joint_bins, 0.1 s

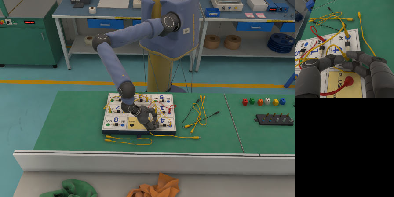R joints 48 100 -57 84 -69 47 138, 529 -802 72, 29 59 -75, 62 -71 -32, 0, tips 0 -12 160, 15 12 163, -15 3 157. Torso joints 555. Base. Camera 1166 -1551 1194, -50 53 -68, 71 70 2

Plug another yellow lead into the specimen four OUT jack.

128 128 128 127 127 128 127 0 128 128 128 128 128 128 128 128 128 128 128 128 128
